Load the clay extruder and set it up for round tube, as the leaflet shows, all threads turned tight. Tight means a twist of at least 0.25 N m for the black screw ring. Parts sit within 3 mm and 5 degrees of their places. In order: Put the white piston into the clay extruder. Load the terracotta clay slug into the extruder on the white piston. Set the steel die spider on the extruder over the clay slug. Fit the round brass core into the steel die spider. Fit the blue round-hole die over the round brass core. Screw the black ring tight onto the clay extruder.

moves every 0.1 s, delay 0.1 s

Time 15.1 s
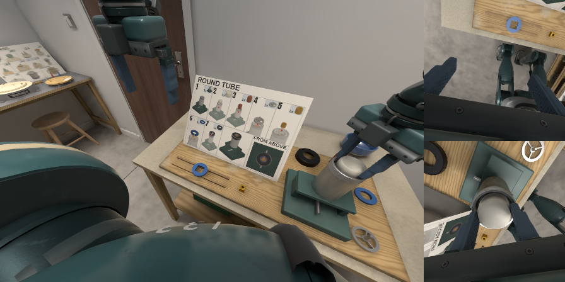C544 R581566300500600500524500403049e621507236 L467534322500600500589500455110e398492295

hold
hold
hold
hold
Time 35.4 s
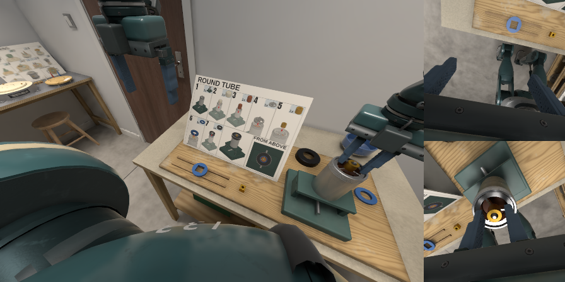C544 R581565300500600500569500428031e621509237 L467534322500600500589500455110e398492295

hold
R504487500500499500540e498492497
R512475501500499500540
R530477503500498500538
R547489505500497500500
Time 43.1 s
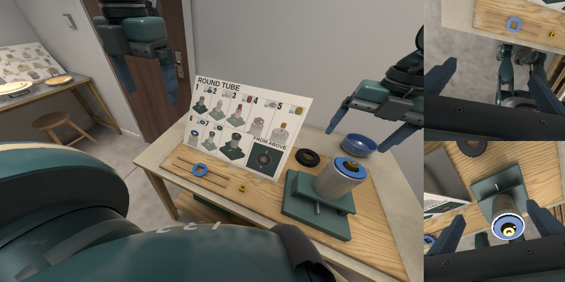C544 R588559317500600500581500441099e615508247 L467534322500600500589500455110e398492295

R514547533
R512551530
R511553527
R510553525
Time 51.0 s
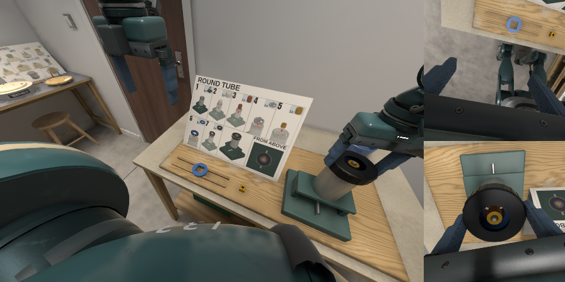C544 R581567300500600500407500538085e615496235 L467534322500600500589500455110e399492295

R501499500500555499500
R501499500500555499500e499500501
R501499500500555499500
R501499500500555500500e500501501
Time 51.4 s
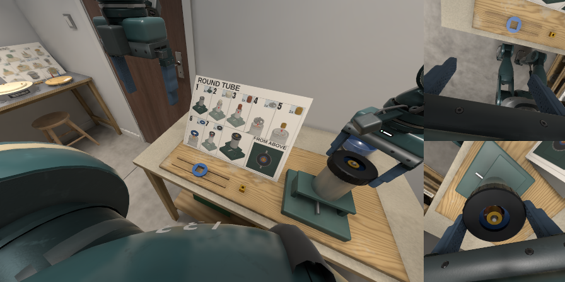C544 R581567300500600500467500594085e614495235 L467534322500600500589500455110e399492295

R501499500500555500500
R501499500500552500500
R501500500500545500517
R501500500500527500500
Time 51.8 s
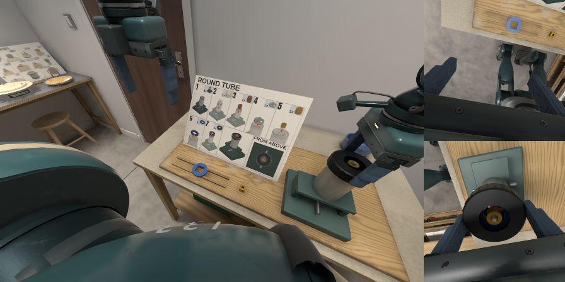C544 R581567300500600500546500589085e613494235 L467534322500600500589500455110e399492295

hold
R500500500
R500500500500500500500
hold
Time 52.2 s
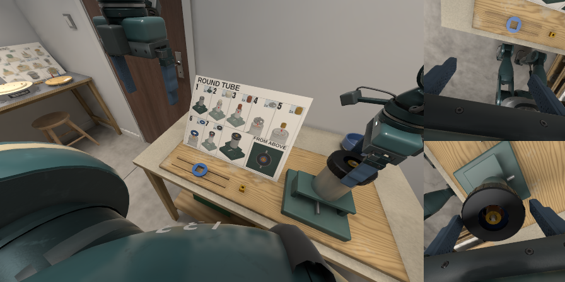C544 R581567300500600500566500575102e612492235 L467534322500600500589500455110e398492295

R500500500
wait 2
R499500500499479500500
R499500500499458500500
R500501500500449500500
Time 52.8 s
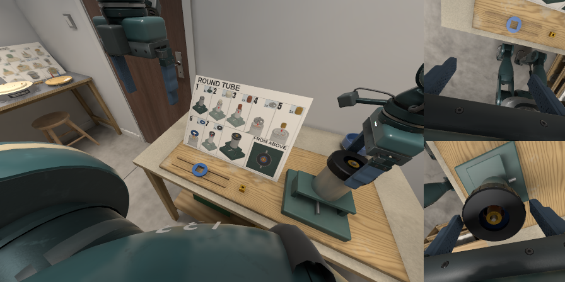C544 R581567300500600500548501588102e613493235 L467534322500600500589500455110e398492295

R500501500500445500500
R499500500500443500500e506510501
R500500500500443500500
R500500500500443500500
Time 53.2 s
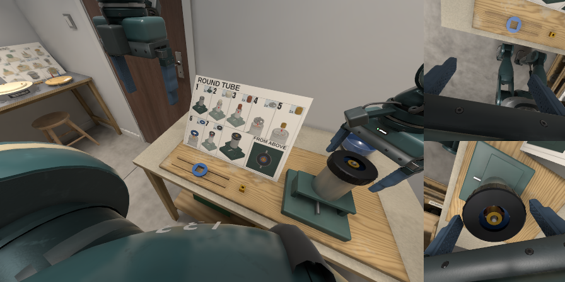C544 R581567300500600500467500594102e616499236 L467534322500600500589500455110e398492295

R500500500500443501500
R500500500500444501500e504509501
R500500500500444500500
R499500500500442500500
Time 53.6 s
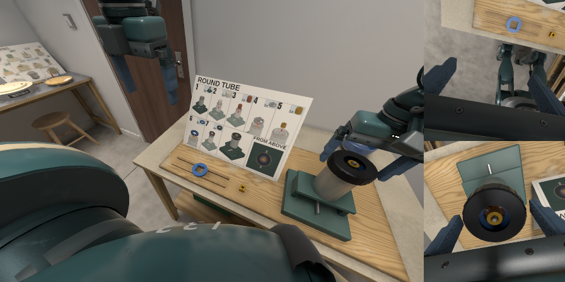C544 R581567300500600500407500536102e619504236 L467534322500600500589500455110e398492295

R500500500500443500500
R500501500500443500500e503507501
R500500500500443500500
R499500500499442500500
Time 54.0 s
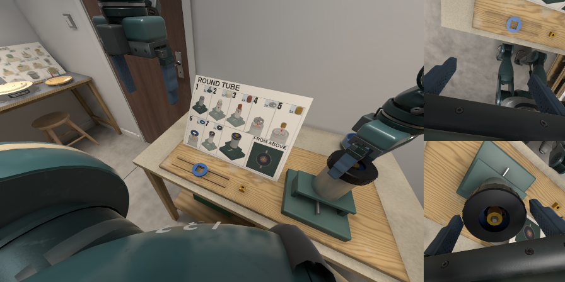C544 R581567300500600500413500451102e621508237 L467534322500600500589500455110e398492295

R500500500499443500500
R500500500500444501500e502506501
R500500500500443501500
R500500500500442500500
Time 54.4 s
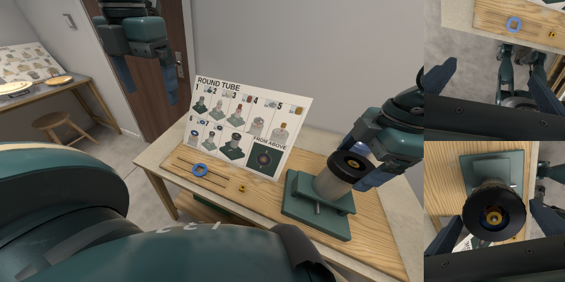C544 R581567300500600500481500402102e622512237 L467534322500600500589500455110e398493295

R500501500500444500500
R500500500500447501500e501505501
R500500500500453500478
R500500500500472500500
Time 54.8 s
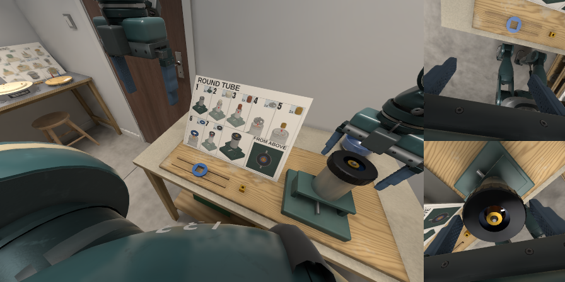C544 R581567300500600500560500420102e623515238 L467534322500600500589500455110e398493295

hold
R500500500500499500500
hold
hold
R499500500500504500494
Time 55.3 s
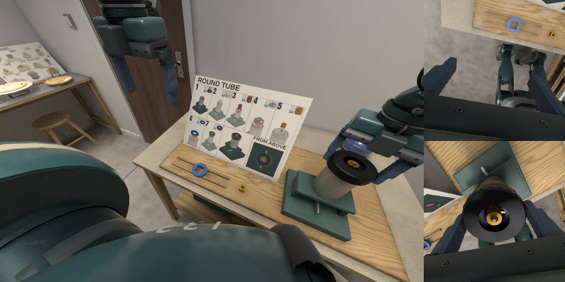C544 R581568300500600500572500431086e623516238 L467534322500600500589500455110e398493295

R499500500500521500500
R499500500500540500500
R500500500500552500500e497491499
R500500500500556500500
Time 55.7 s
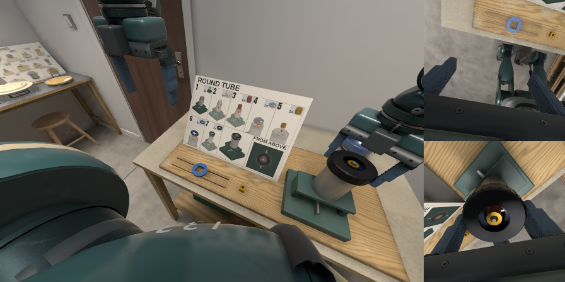C544 R581568300500600500546500411086e623515238 L467534322500600500589500455110e398492295

R500500500500559499500
R500500500500559499500e497491499
R500500500500559500500
R500500500500559500500
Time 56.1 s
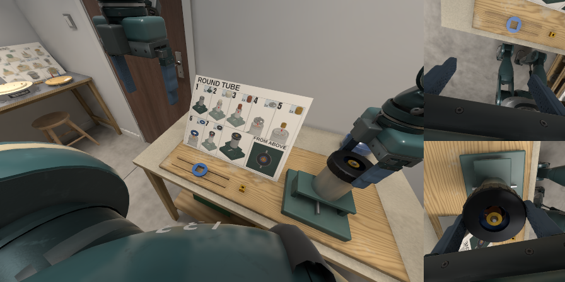C544 R581567300500600500462500408086e622511237 L467534322500600500589500455110e398492295

R500500500500558500500e497490498
R500500500500558500500
R500500500500559499500
R500500500500559499500
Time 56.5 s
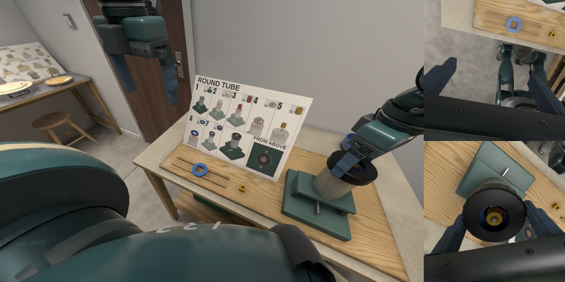C544 R581568300500600500404500472086e621508237 L467534322500600500589500455110e399492295

R500500500500558499500e495488499
R500500500500559499500
R500500500500559499500
R500500500500558499500e493487499
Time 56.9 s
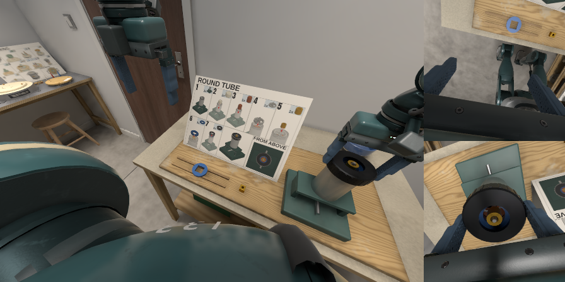C544 R581568300499600500418499558086e619504236 L467534322500600500589500455110e398493295

R500499500500559499500
R500499500499559499500
R500499500499558500500
R500499500499557500500e490486500
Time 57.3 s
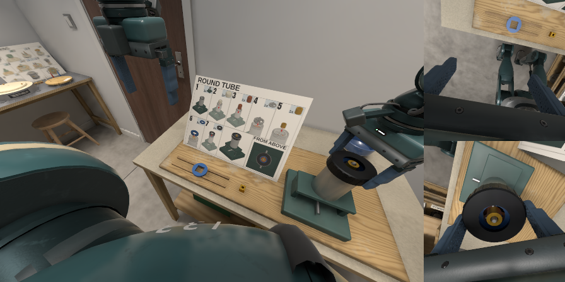C544 R581568300500600501494499600086e616498235 L467534322500600500589500455110e398492295

R500499500500555500500
R500499500500548500516
R500499500500529500500
R500499500499510500500
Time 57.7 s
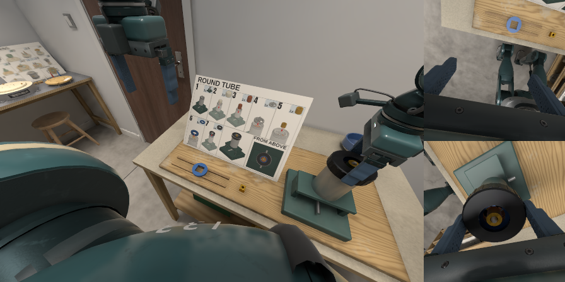C544 R581568300500600501569500573088e612493235 L467534322500600500589500455110e398492295

hold
hold
hold
R500501500500479500500
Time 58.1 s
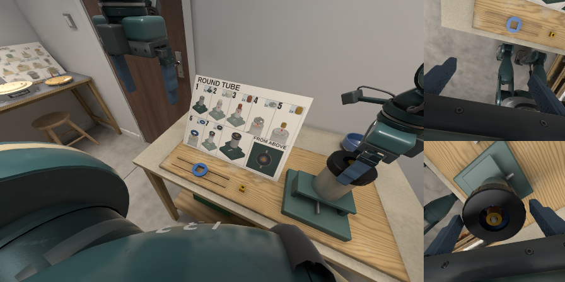C544 R581568300500600500575500566102e612492235 L467534322500600500589500455110e398492295

R500501500500457500500
R500501500500447500500
R500500500500444500500e508511500
R500500500500442500500
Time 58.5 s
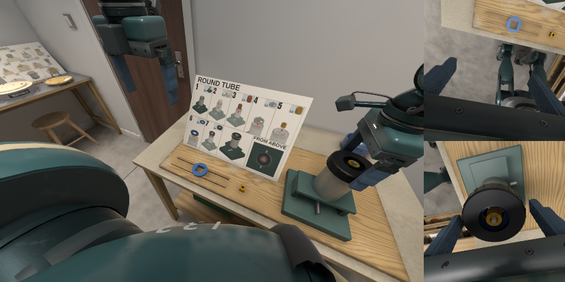C544 R581568300500600500532500595102e615496236 L467534322500600500589500455110e398492295

R500500500500441500500
R500501499500441500500e506511501
R500500500499441501500
R500500500499442500500
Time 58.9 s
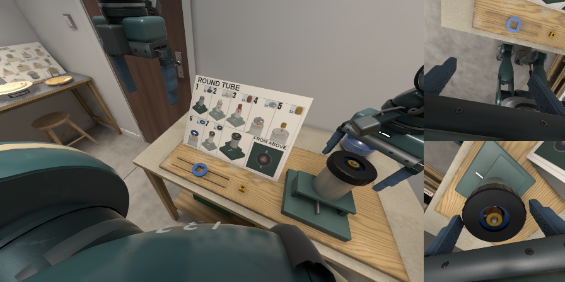C544 R581568300500600500446500584102e618501236 L467534322500600500589500455110e398492295

R500501500500442500500e504509501
R500500500500441501500
R499499500500441501500
R500500500500442500500e504509501
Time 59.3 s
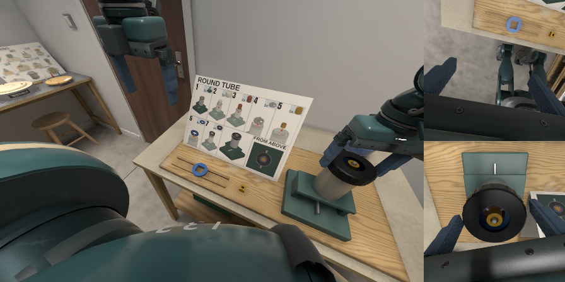C544 R581568300500600500401500510102e620506237 L467534322500600500589500455110e398492295

R500501500500441500500
R499500500500442501500
R500500500500441501500e502507501
R500500500500441500500
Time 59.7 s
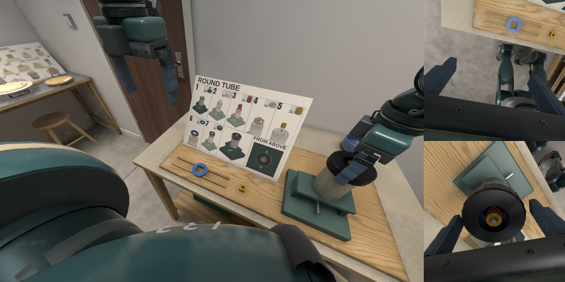C544 R581568300500600500430500429102e622511237 L467534322500600500589500455110e398492295

R500500500500442500500
R500500500500442500500e502507501
R500501500500442500500
R500500500500445500500
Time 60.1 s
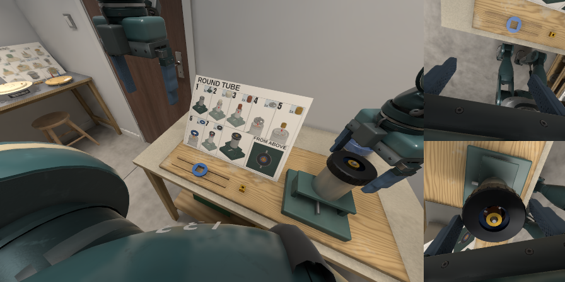C544 R581568300500600500511500401102e622514238 L467534322500600500589500455110e398492295

R500500500499451500479e501505502
R500500500499471500500
R499500500500490500500
hold
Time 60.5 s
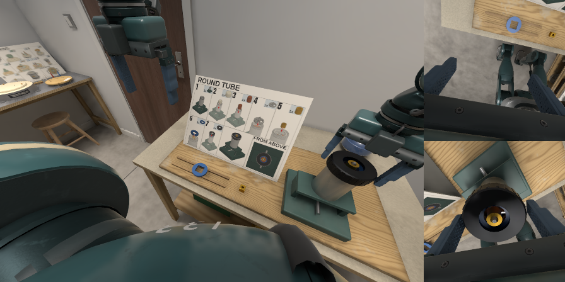C544 R581568300500600500571500429090e623516238 L467534322500600500589500455110e398492295

hold
hold
R500500500500504501494
R500500500500521500500
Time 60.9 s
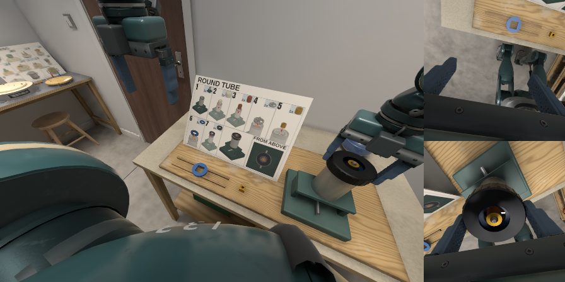C544 R581568300500600500571500430086e623516238 L467534322500600500589500455110e398492295

R500500500500540500500
R500500500500552500500e498492499
R500500500500557500500
R500500500500558499500
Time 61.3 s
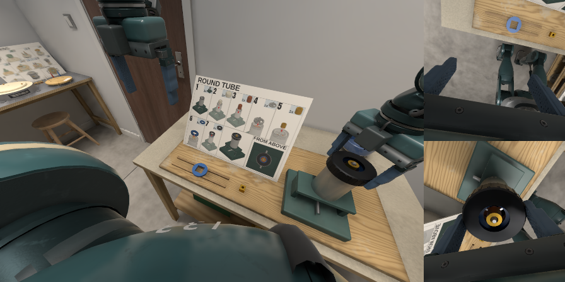C544 R581568300500600500516500401086e623514238 L467534322500600500589500455110e398493295

R500500500500559499500e497491498
R500500500500559499500
R500500500500559499500
R500500499501559500500e497490498
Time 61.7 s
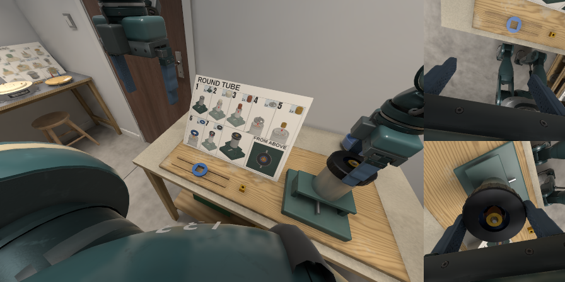C544 R581568300500600500433500426086e621511237 L467534322500600500589500455110e399492295

R500500499501559499500
R500500499500558499500
R500500499500558499500e496490499
R500500499500558499500
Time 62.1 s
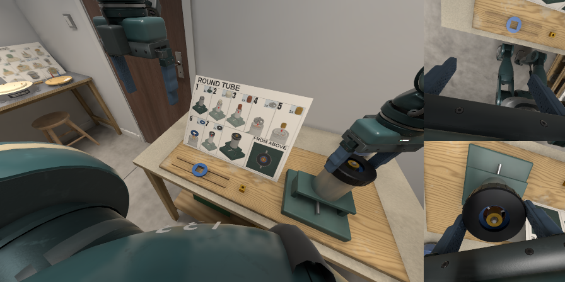C544 R581568300499600500400499507086e620507237 L467534322500600500589500455110e398492295

R500500499500558499500
R500500499499558499500e494488499
R500500499499559499500
R500500499499558499500
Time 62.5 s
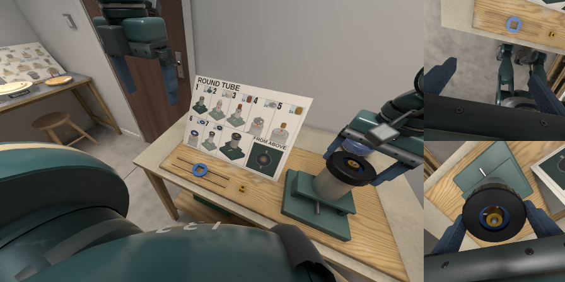C544 R581569300499600500442499582086e618503236 L467534322500600500589500455110e398492295

R500500499499558499500e492487500
R500500500499558499500
R500500500499558499500
R500500500500556500500
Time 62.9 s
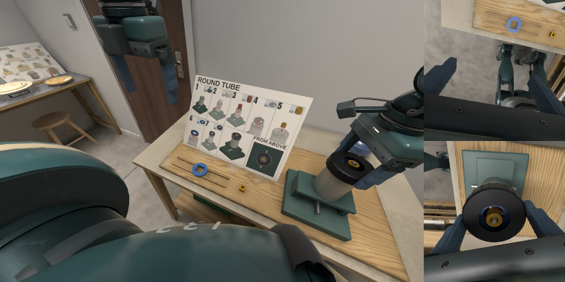C544 R581568300500600500527500596086e616497235 L467534322500600500589500455110e398492295

R500500500500549500516e491487500
R500500500500528500500
R500499500500509500500
R500500500
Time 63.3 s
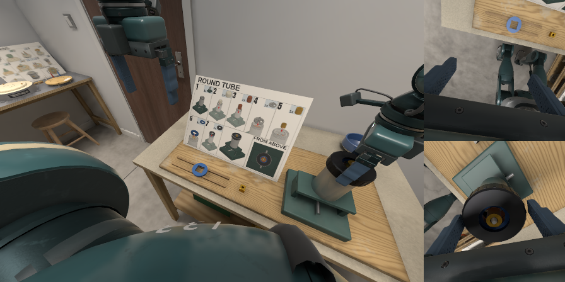C544 R581569300500600500575500566101e612493235 L467534322500600500589500455110e399492295

R500500500500500500500
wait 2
R500500500500480500500
R500500500500459500500
R500500500500449500500
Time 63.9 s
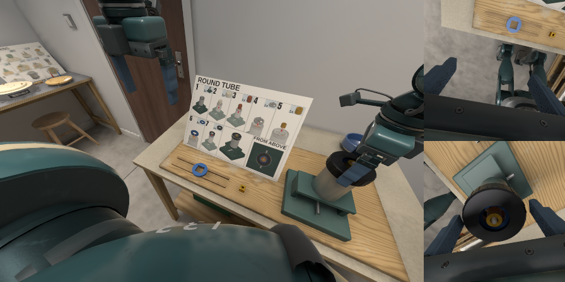C544 R581568300500600500567500574102e613494235 L467534322500600500589500455110e398492295

R500500500499446500500
R500500500499444500500e507511501
R500500501500445501500
R500500500500444501500
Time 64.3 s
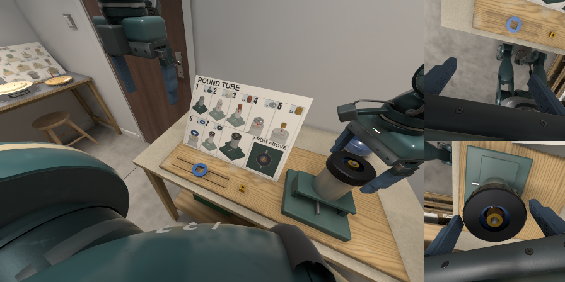C544 R581568300500600500493500600102e616499236 L467534322500600500589500455110e398492295

R500500500500445500500e505509500
R500500500500445500500
R500500500500445500500
R500501500500444500500e504508501
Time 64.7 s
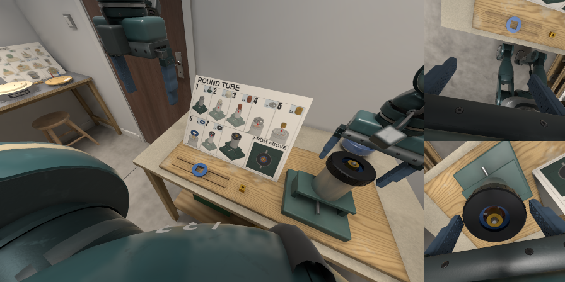C544 R581568300500600500420500560102e619504236 L467534322500600500589500455110e398492295

R500501500500444501500
R500500500500444500500
R500500500500444500500
R499500500499445500500e502506501
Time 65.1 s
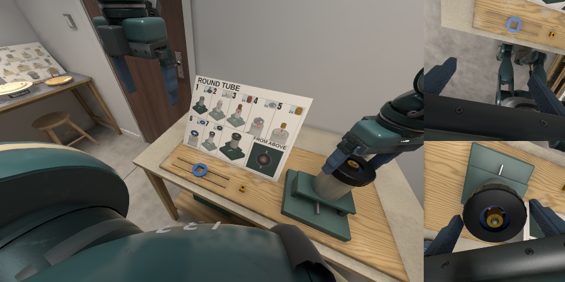C544 R581569300500600500402500479102e621508237 L467534322500600500589500455110e398493295

R500500500499444500500
R500500500500444501500
R500500500500444501500e503507500
R500500500500444500500
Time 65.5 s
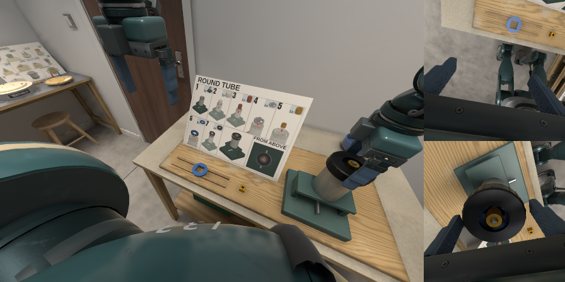C544 R581568300500600500451500413102e622512237 L467534322500600500589500455110e398492295

R499500500500445500500
R500500500500448501500
R500500500500454500479e501505501
R500500500500472500500
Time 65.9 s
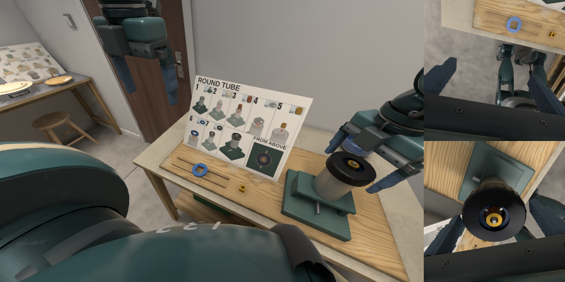C544 R581569300500600500531500405102e623516238 L467534322500600500589500455110e398492295

hold
hold
hold
hold
R500500500500504500494
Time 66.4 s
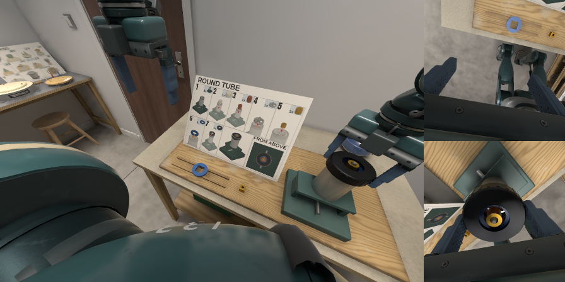C544 R581568300500600500554500416086e623516238 L467534322500600500589500455110e398492295

R500501500500522500500
R500501500500542500500e498493499
R500501500500553500500
R500501500500558499500
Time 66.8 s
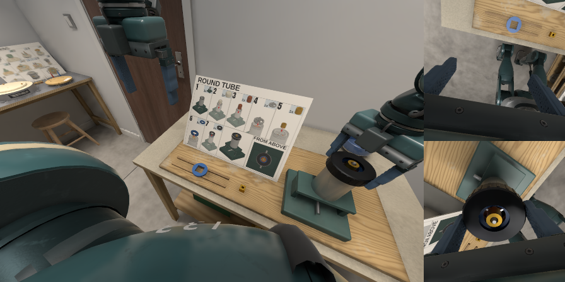C544 R581568300500600500523500403086e623514238 L467534322500600500589500455110e398492295

R500501500500558499500e497491499
R500501500500559500500
R500500500500559500500
R500500499500558500500e497491499
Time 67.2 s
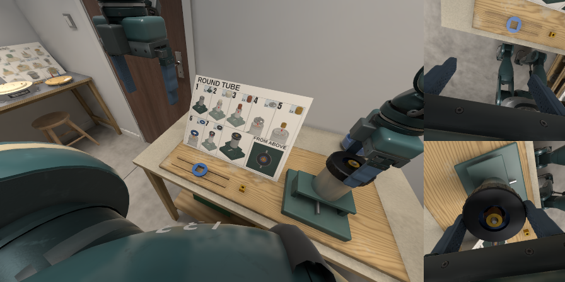C544 R581568300500600500439500421086e622511237 L467534322500600500589500455110e399492295

R500500499500559499500
R500500499500558499500
R500500499500558499500e496490499
R500500499500559499500
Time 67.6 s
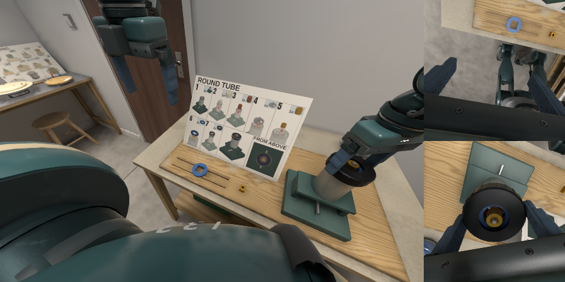C544 R581569300500600500400500497086e620508237 L467534322500600500589500455110e398492295

R500500499500559499500
R500500499500558499500e494488499
R500500499499559499500
R500499499499558499500
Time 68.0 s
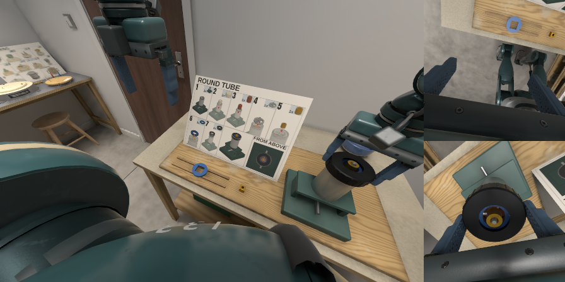C544 R581569300500600501436499577086e619503236 L467534322500600500589500455110e398493295

R500499500499556499500e492487500
R500499500499552500500
R500499500500548500500
R500499500500542500500
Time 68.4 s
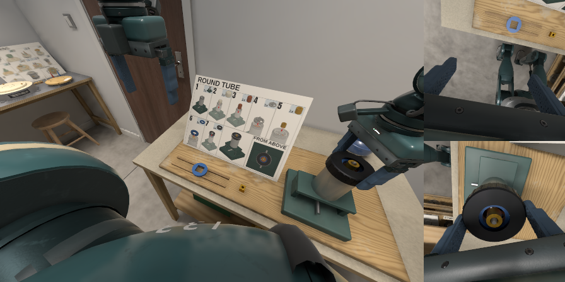C544 R581569300500600500515500599086e616498235 L467534322500600500589500455110e399492295

R499499500500532500500
R500499500500523500500
R500499500500515500500e496493500
R500499500500509500500
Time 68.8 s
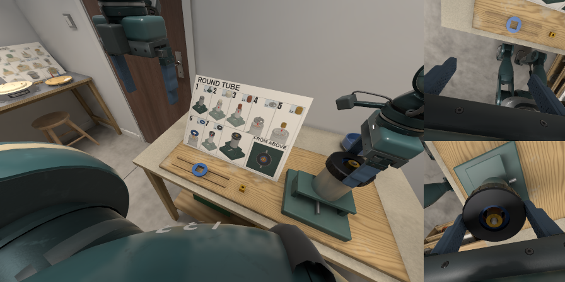C544 R581569300500600500559500581086e614495235 L467534322500600500589500455110e398492295

R500500500500505500500
hold
hold
R500500500500500500517
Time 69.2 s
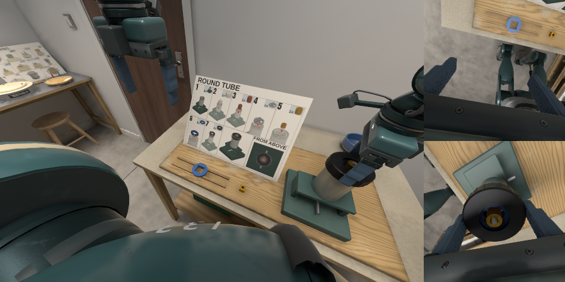C544 R581569300500600500565500576085e613494235 L467534322500600500589500455110e398492295

hold
hold
hold
R500497500
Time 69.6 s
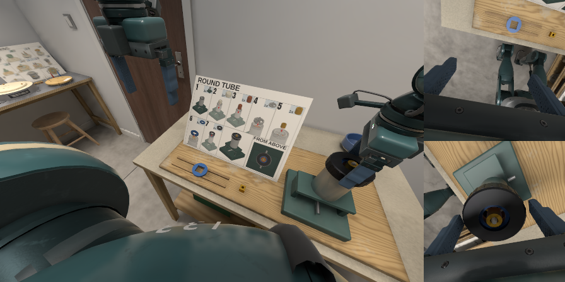C544 R581569300500600500565500576102e613494235 L467534322500600500589500455110e398492295

R500485500
R501472498
R506465485
R513464471
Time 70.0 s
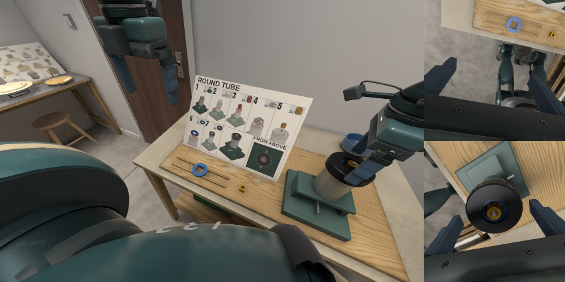C544 R581563300500600500565500576102e613492233 L467534322500600500589500455110e398492295

R517473459
R518483454
R516491460e515519461
R512494471e513520473
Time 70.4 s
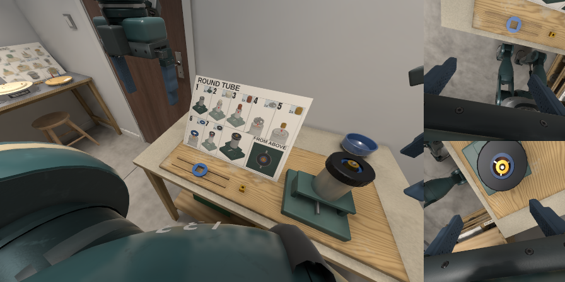C544 R588550284500600501565499576102e618493215 L467534322500600500589500455110e398493295

R506497485
R502500495
R500501500499500500500
hold
